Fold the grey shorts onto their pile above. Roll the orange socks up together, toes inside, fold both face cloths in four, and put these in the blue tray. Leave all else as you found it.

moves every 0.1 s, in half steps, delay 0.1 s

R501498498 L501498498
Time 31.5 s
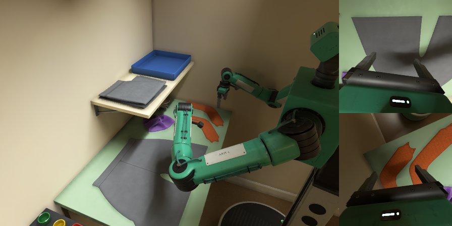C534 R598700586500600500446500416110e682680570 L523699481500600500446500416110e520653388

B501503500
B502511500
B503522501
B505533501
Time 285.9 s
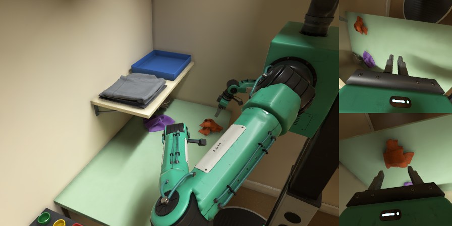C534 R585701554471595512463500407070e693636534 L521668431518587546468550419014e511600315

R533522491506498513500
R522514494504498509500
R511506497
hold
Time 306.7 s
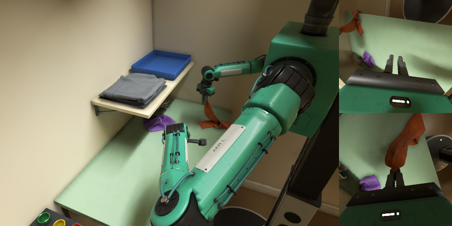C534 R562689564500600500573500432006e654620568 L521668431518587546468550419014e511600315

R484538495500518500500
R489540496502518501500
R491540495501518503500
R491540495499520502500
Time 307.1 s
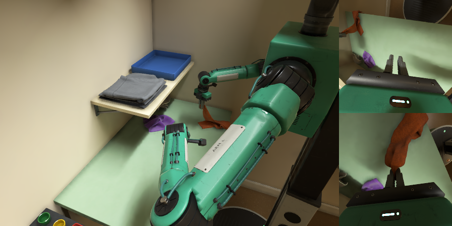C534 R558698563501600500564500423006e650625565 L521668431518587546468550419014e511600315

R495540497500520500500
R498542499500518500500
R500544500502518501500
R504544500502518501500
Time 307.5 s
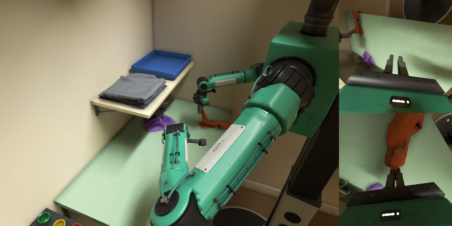C534 R557707562500600500553500415006e647629561 L521668431518587546468550419014e511600315

R509546501500516500500
R512546503500516500500
R513546501500516500500
R515544502500514500500
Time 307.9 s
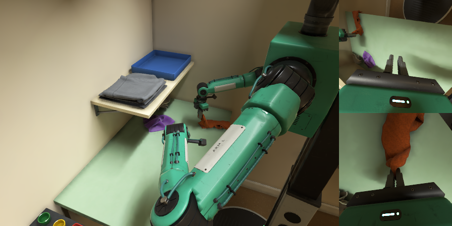C534 R558717563500600500542500409006e647633557 L521668431518587546468550419014e511600315

R517544503502512501500
R520542505502508501500
R522538506
R520530505
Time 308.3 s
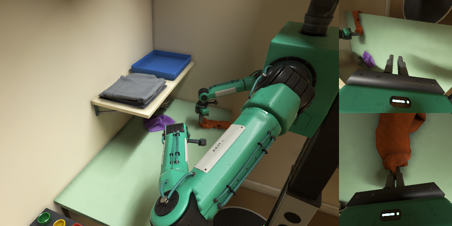C534 R561727563500600501534500406006e647636554 L521668431518587546468550419014e511600315

R515520502
R508508502
hold
hold
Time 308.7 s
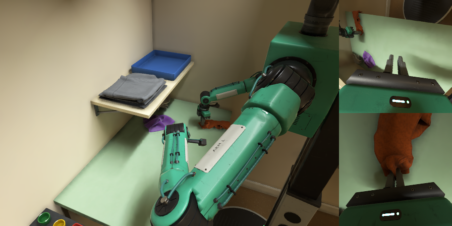C534 R564731564500600501533500406006e648637553 L521668431518587546468550419014e511600315

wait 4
R502498501500500500540
R502496501500500500540
R503494499500500500540
R503494499500500500540
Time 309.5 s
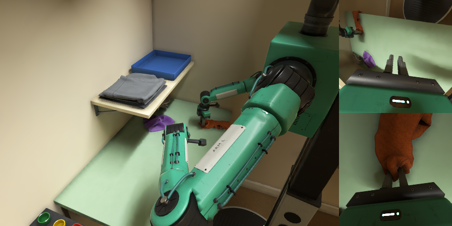C534 R564731565500600501533500406029e648637554 L521668431518587546468550419014e511600315

R503494499500500500540
R501498498499500502538
R503520499
R504540500
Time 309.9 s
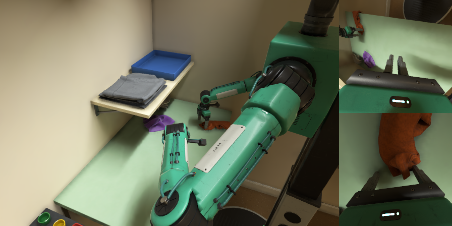C534 R564730565500600500534500406106e649637554 L521668431518587546468550419014e511600315

R504524500
R509508501
R508504502
R508500502
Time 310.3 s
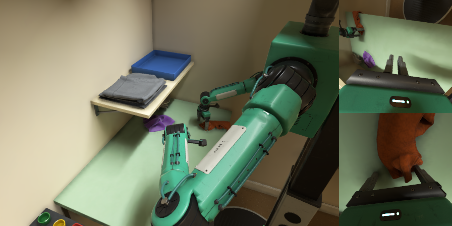C534 R564733564500600498533498406106e647638553 L521668431518587547468550420014e511600315

R508500502504500500500
hold
hold
hold
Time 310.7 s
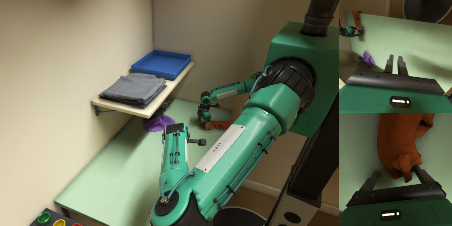C534 R565733565501600499533499406106e648638553 L521668431518587546468550419014e511600315

R503502499502500501496
hold
hold
R502502501502500501496
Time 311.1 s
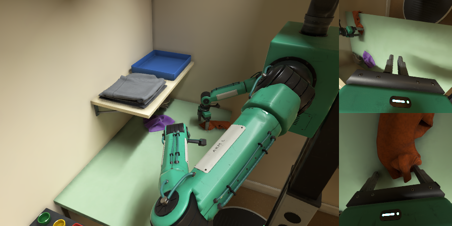C534 R565733565500600499533499406102e648638553 L521668431518587546468550419014e511600315

hold
R502502501502500501496
hold
R502502501502500501496
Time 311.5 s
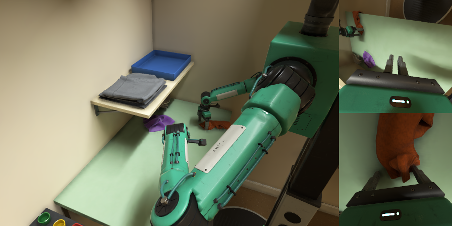C534 R565733565500600499533499406094e648638553 L521668431518587546468550419014e511600315

hold
R502502501502500501496
hold
R502502501502500501496
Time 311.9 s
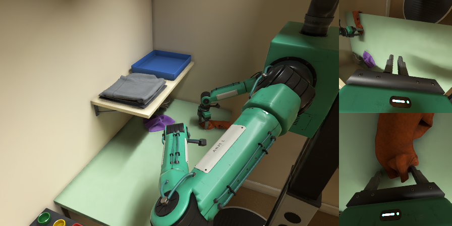C534 R565733565500600499533499406086e648638553 L521668431518587546468550419014e511600315

hold
R502502501502500501496
hold
R502502501502500501496
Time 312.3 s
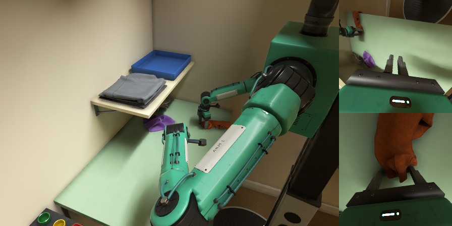C534 R565733565501600499533499406079e648638553 L521668431518587546468550419014e511600315

hold
R502502501502500501496
hold
R502502501502498501496
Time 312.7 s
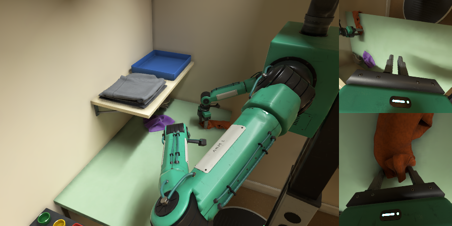C534 R565733565501600499533499405071e648638553 L521668431518587546468550419014e511600315

hold
R503502502502500501496
hold
R502502501502500501496
